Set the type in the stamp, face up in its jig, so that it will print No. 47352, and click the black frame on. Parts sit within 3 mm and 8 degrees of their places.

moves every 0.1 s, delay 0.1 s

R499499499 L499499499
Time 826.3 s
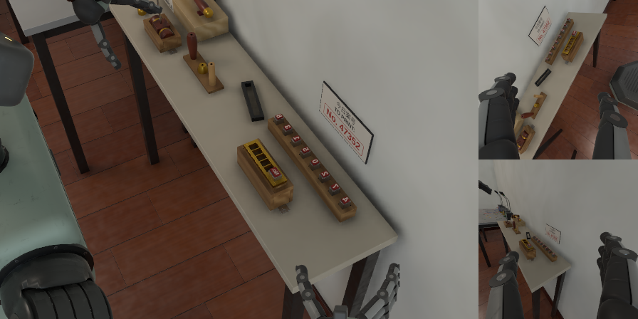C551 R545713358522507597596480480126t500425645i523574647m500574647r477574647e464721248 L443704503568573494448543426126t500576645i523426647m500426647r477426647e325663478

B505500500
B517500500
B530500500
B536501500
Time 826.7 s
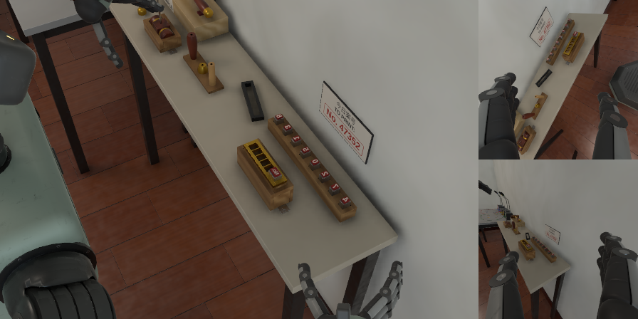C551 R549712360522506597596479480126t500425645i523574647m500574647r477574647e470721251 L447703505569572495448544426126t500576645i523426647m500426647r477426647e331663481

B530501500
B516500500
hold
hold
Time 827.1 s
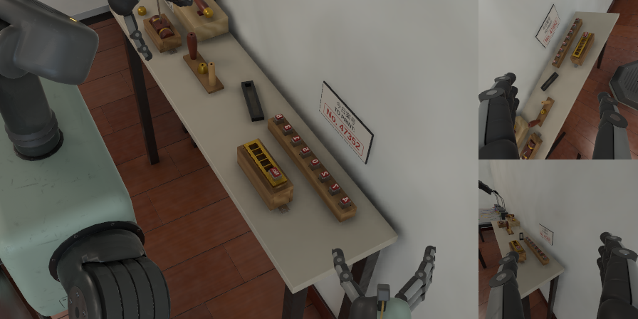C551 R560713366522507597596480480126t500425645i523574647m500574647r477574647e477721255 L458704511568573494447542426126t500576645i523426647m500426647r477426647e338663484

hold
hold
hold
hold
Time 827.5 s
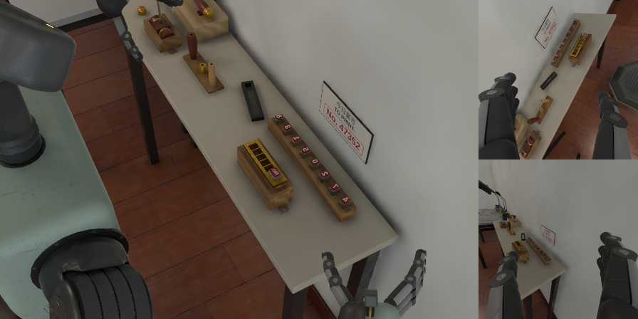C551 R557712364522507597596480480126t500425645i523574647m500574647r477574647e476721254 L455703509569573494448543426126t500576645i523426647m500426647r477426647e337663484

hold
hold
hold
L509504492500500501500t500499500i500501500m500501500r500501500
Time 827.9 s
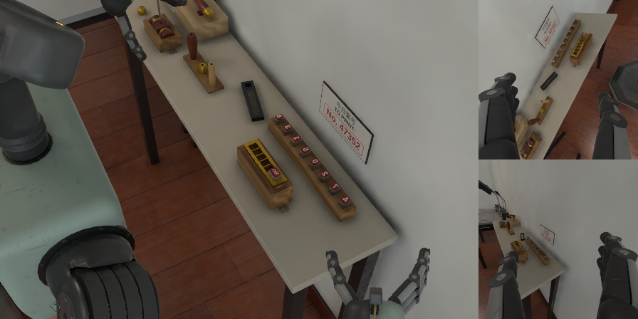C551 R557712364522507597596480480126t500425645i523574647m500574647r477574647e477721254 L455703510568573494448543426126t500576645i523426647m500426647r477426647e338663484

L523509486500501502500t500495500i500505500m500505500r500505500
L534513479500503503500t500492500i500508500m500508500r500508500
L539516474500504505500t500490500i500510500m500510500r500510500
L542517472500504506500t500490500i500510500m500510500r500510500
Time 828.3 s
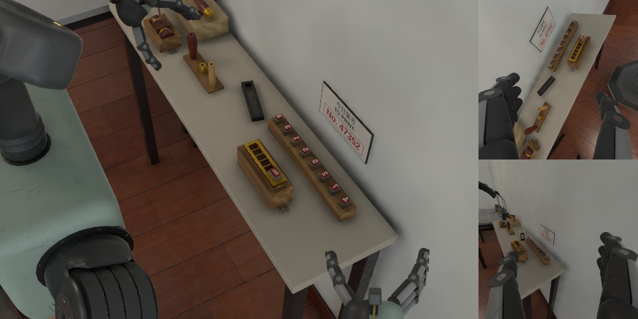C551 R558712364522507597596480480126t500425645i523574647m500574647r477574647e477721254 L469709501564576492443540428116t500568645i523435647m500435647r477435647e349664497

L542517472499504506500t500492500i500510500m500510500r500510500
L542517471499504505500t500493500i500510500m500510500r500510500
L542517471500504506500t500494500i500511500m500511500r500511500
L542517472500504506500t500493500i500511500m500511500r500511500
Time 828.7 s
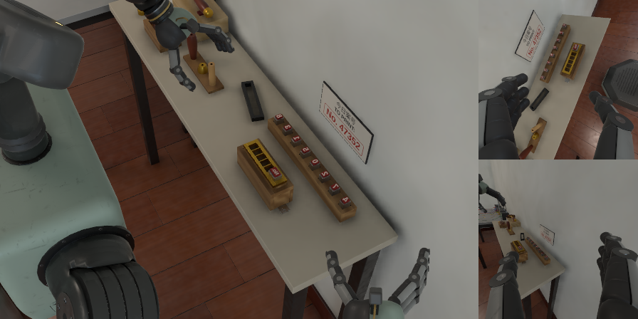C551 R558712365522507597596480480126t500425645i523574647m500574647r477574647e477721254 L485716490558581488436535431097t500560646i523446647m500446647r477446647e369670510

L542517471500505506500t500493499i500511500m500511500r500511500e572520517
L541517471500505506500t500492499i500511500m500511500r500511500e570513509
Re501499500 L542516471500505505500t500491500i500512500m500512500r500512500e566503504
L541518471499504505500t500491500i500512500m500512500r500512500e561494499
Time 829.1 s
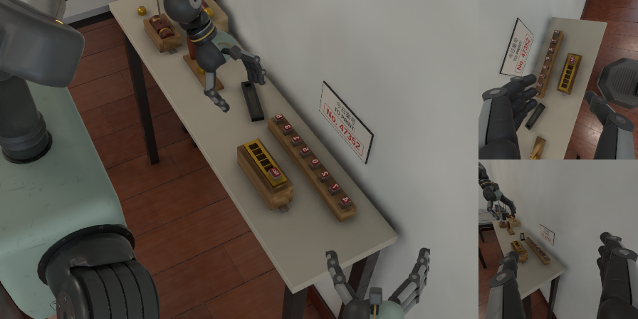C551 R558712364522507597596480480126t500425645i523574647m500574647r477574647e476720254 L507725476548586482428527436072t500551645i523461647m500461647r477461647e408678518

L541517472500504505500t500490500i500505500m500505500r500505500e561494494
L542516472500505505500t500490500i500505500m500505500r500505500e562497489
L541518473499504506500t500490500e558496485
Re502501501 L541519473499504505500t500490500e555495481
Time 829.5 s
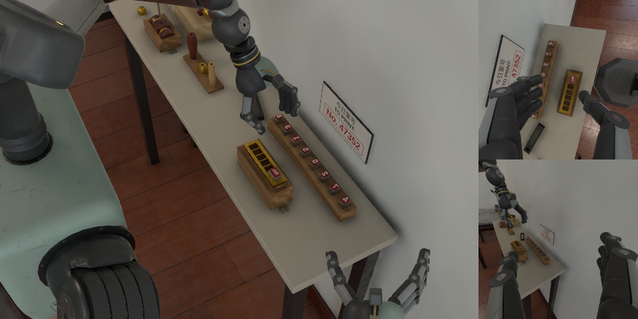C551 R558713364522507597596480480126t500425645i523574647m500574647r477574647e476721254 L523732465540589479422521441056t500541645i523467647m500467647r477467647e428677515

L541519474499505505500t500489498i500507499m500507499r500507499e554497477
L540520475499505505500t500499500i500501500m500501500r500501500
L539524476499504505500t500499500i500499500m500499500r500499500
L539526476499504504500
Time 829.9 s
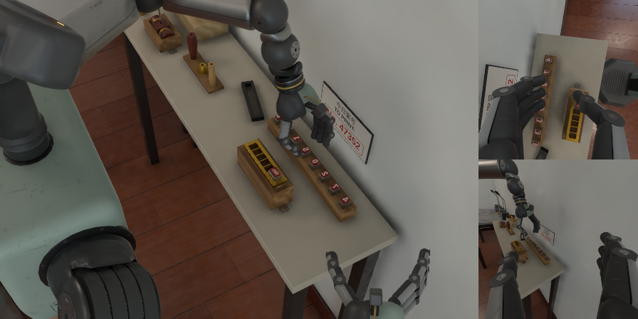C551 R558713364522507597596480480126t500425645i523574647m500574647r477574647e476721254 L542742454530592475417512446044t500533645i523471647m500471647r477471647e452676505

L537528479499504504500t500499500
L533533483499503503500
L528536488499502502500
L518535495500501501500
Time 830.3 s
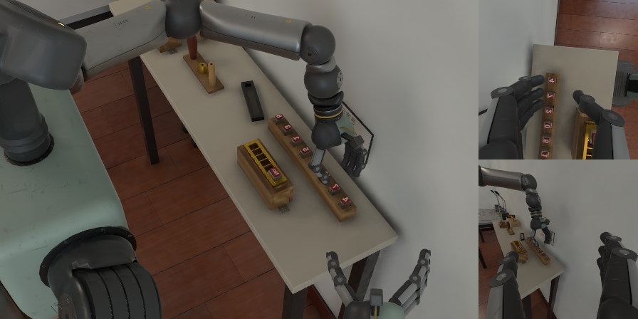C551 R558713364522507597596480480126t500425645i523574647m500574647r477574647e476721254 L558756445522594472413505451046t500533645i523469647m500469647r477469647e471680488

L510532501
L504522504
L500514503
L499506501500500499500
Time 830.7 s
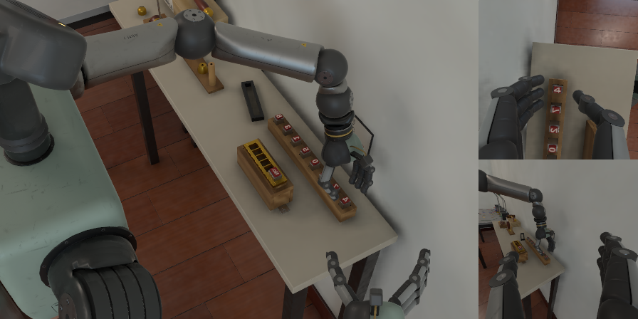C551 R558713364522507597596480480126t500425645i523574647m500574647r477574647e476721254 L563768445521594472413505452046t500533645i523469647m500469647r477469647e477686480

L499502500
R499499500
L499500501
hold
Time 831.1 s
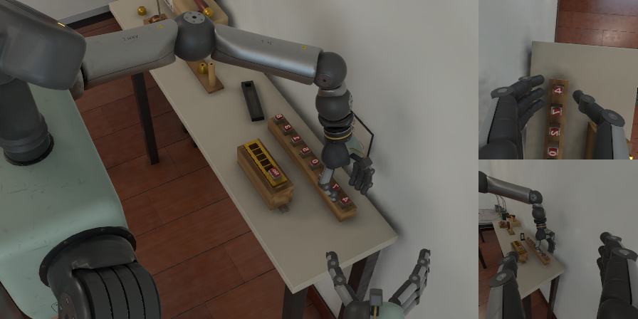C551 R558713364522507597596480480126t500425645i523574647m500574647r477574647e476721254 L563769445521594472413505452046t500533645i523469647m500469647r477469647e477687480

L498499500
hold
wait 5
L498498501
hold
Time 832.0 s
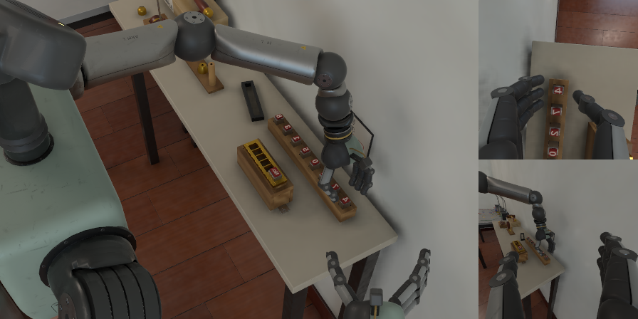C551 R558713364522507597596480480126t500425645i523574647m500574647r477574647e476721254 L563769445521594472413505452046t500533645i523469647m500469647r477469647e477687480

hold
L498499500
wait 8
L499509500
L501519500500499500500
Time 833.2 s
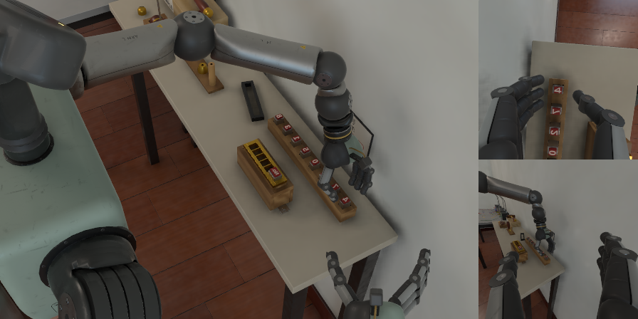C551 R558712364522507597596480480126t500425645i523574647m500574647r477574647e476721254 L563771445521594472413505451046t500533645i523469647m500469647r477469647e477688479

L500519500e504507492
L499514501
L498507501
hold
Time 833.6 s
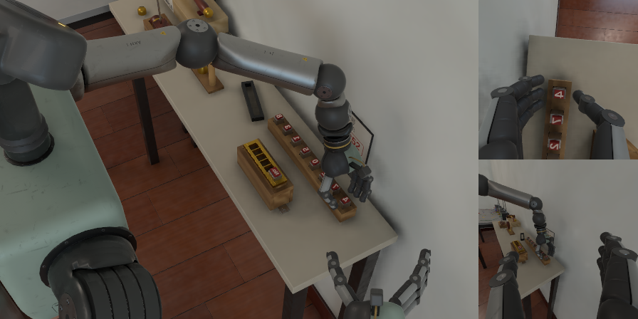C551 R558713364522507597596480480126t500425645i523574647m500574647r477574647e476721254 L563777445521594472413505451046t500533645i523469647m500469647r477469647e477690478

hold
Lt500490500i500490500m500509500r500490500
Lt500486500i500488500m500517500r500488500
Lt500488500m500516500
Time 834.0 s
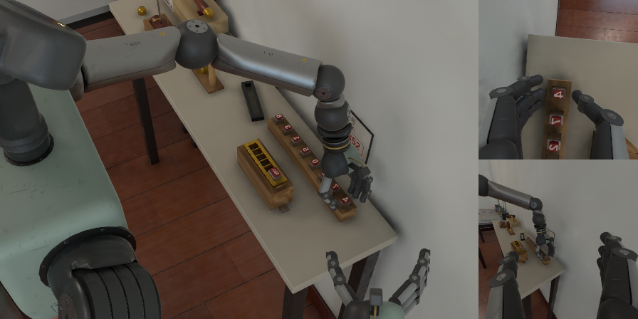C551 R558713364522507597596480480126t500425645i523574647m500574647r477574647e476721254 L563778445521594472413505451032t500527645i523462647m500477647r477462647e477691478

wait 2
Lt500497500m500505499
Lt500495499m500507498
Lt500494499m500510497
Lt500493498m500511496
Lt500492497m500513495
Lt500491497m500514494
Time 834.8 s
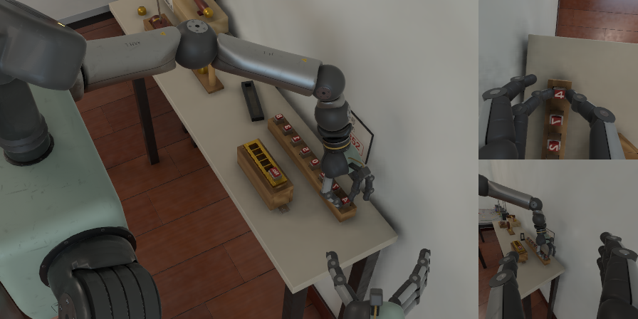C551 R558713364522507597596480480126t500425645i523574647m500574647r477574647e476721254 L563778445521594472413505451017t500520645i523458647m500485647r477458647e477691478

hold
L499498500
L499491500
L498482500
L494471502499500499500
L488462505499500498500
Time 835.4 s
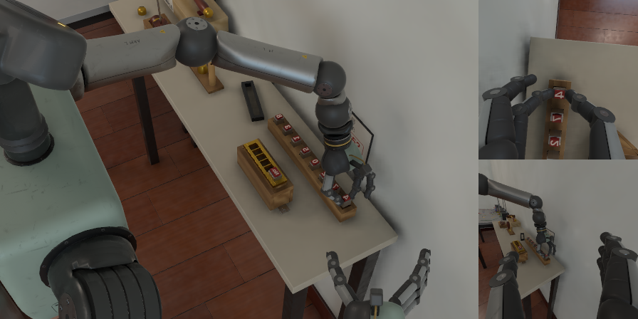C551 R558713364522507597596480480126t500425645i523574647m500574647r477574647e476721254 L563774445521594472413505451017t500520645i523458647m500486647r477458647e477689479

L477462511498500496500
L465471516496500494500e460495544
L456482520495500493500e449502546
L452492520495500493500e441507542
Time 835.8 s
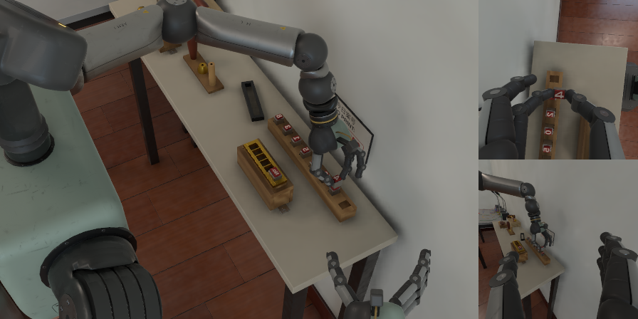C551 R558712364522507597596480480126t500425645i523574647m500574647r477574647e476721254 L552758450529591469414510450017t500520645i523458647m500486647r477458647e459685499

L451498521495500492500
L452499520495500493500
L453501519496500495500
L458502518498500497500
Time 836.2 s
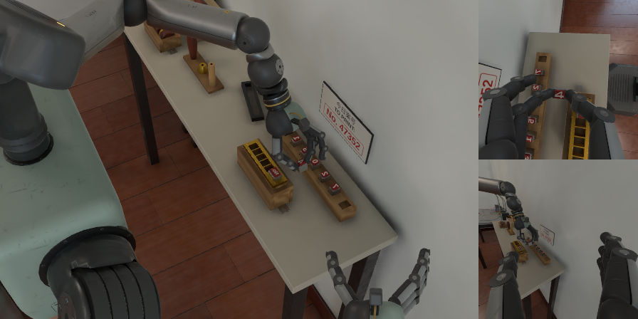C551 R558712364522507597596480480126t500425645i523574647m500574647r477574647e476721254 L534757458537585464415516449017t500520645i523458647m500486647r477458647e438688511

L465505515499500498500
L474508511
L486510506
L494509502
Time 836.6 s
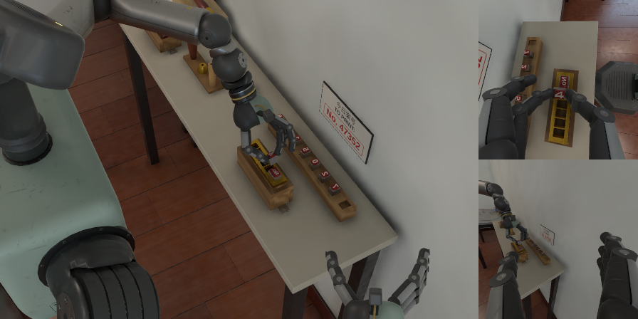C551 R558712364522507597596480480126t500425645i523574647m500574647r477574647e477721254 L519759465541583462416518449017t500520645i523458647m500486647r477458647e420689515

L498506501
L499503500
hold
hold
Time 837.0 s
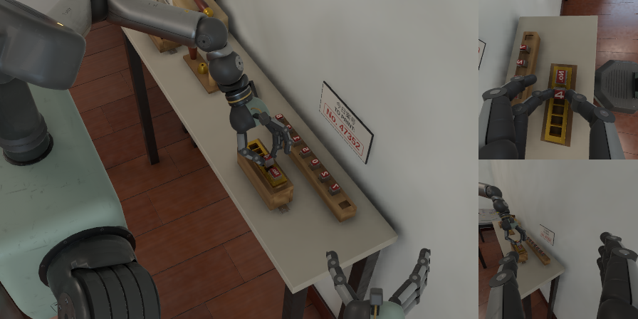C551 R558712364522507597596480480126t500425645i523574647m500574647r477574647e477721254 L517762466540583462416518449017t500520645i523458647m500486647r477458647e418690515

hold
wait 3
L500499500
hold
hold
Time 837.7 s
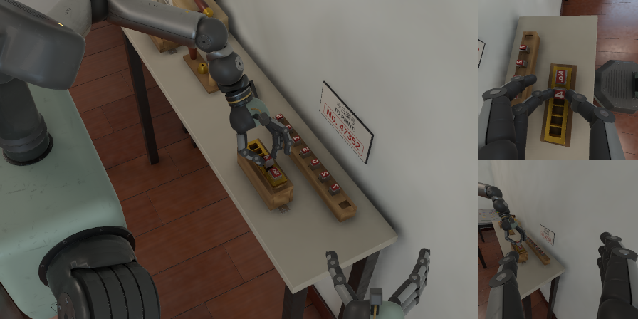C551 R558712364522507597596480480126t500425645i523574647m500574647r477574647e477721254 L517762466540583462416518449017t500520645i523458647m500486647r477458647e419690515

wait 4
L499501499
L500503498
L500504499
L499503499
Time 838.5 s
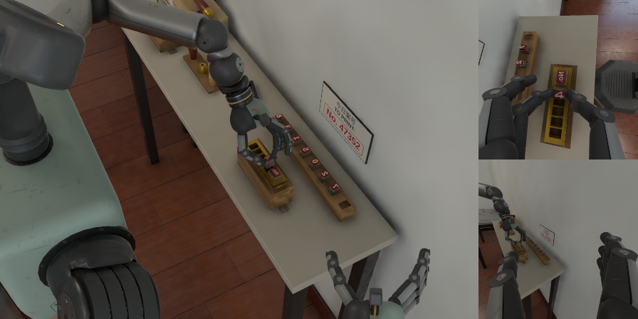C551 R558712364522507597596480480126t500425645i523574647m500574647r477574647e477721254 L518763465540583462416518449017t500520645i523458647m500486647r477458647e419691515

L499502499
L499502500
L499503500
L497503501
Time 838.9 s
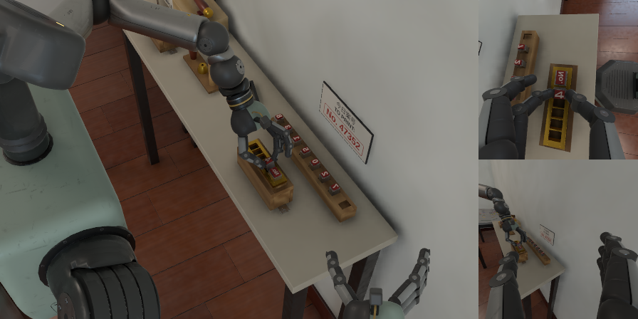C551 R558712364522507597596480480126t500425645i523574647m500574647r477574647e477721254 L518765465540583462416518449017t500520645i523458647m500486647r477458647e419691515

L497502501500500501500
L500502499503500506500e517495498
L502502497506501511500
L504502497507501513500t500499500m500502500
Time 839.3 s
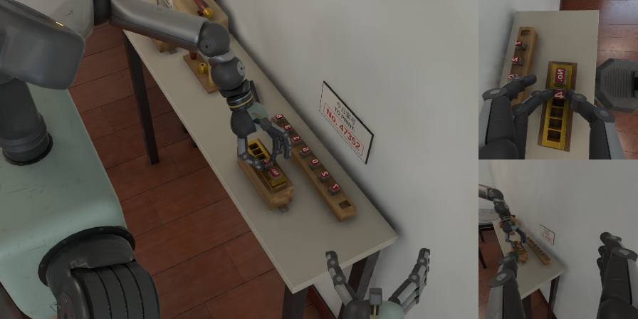C551 R558712364522507597596480480126t500425645i523574647m500574647r477574647e477721254 L518766465537585463415515449017t500520645i523458647m500485647r477458647e422691515

L504503497507501513500t500499499m500504499
L502501498505501508500m500505498
L500499500502500503500t500497498m500508497
Lt500495498m500509496
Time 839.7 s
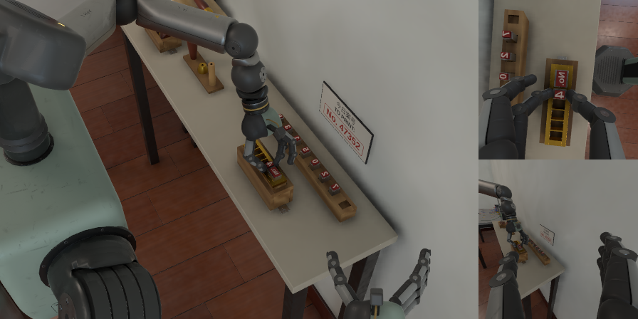C551 R558713364522507597596480480126t500425645i523574647m500574647r477574647e477721254 L519768464521593472413505451019t500521645i523458647m500485647r477458647e436688511

L498499500t500493498m500511496
Lt500501499m500501498
Lt500517499m500486499
Lt500527497m500487498
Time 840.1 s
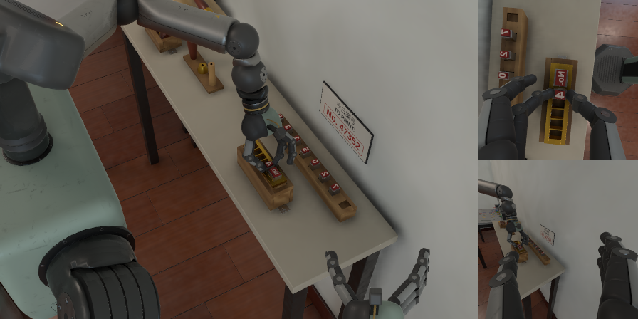C551 R558712364522507597596480480126t500425645i523574647m500574647r477574647e477721254 L519768464521593472413505451018t500521645i523458647m500486647r477458647e436688511

Lt500522498m500484499
Lt500505500m500489501
Lt500493501m500495501
Lt500491502m500499501
